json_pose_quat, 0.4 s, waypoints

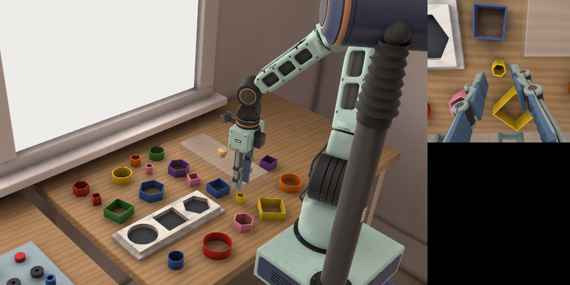R 367 -82 84, 0 0 -100, 25 -97 0, 38. Base. Camera -429 892 970, 58 -62 -52, -70 -71 7
{"arm": {"position": [0.367, -0.082, 0.084], "rotation": [0.001, 0.992, 0.124, -0.001], "gripper": 0.038}, "base": [0.000, 0.000, 0.000]}

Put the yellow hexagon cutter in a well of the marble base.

{"arm": {"position": [0.364, -0.082, 0.038], "rotation": [0.001, 0.992, 0.128, -0.001]}}
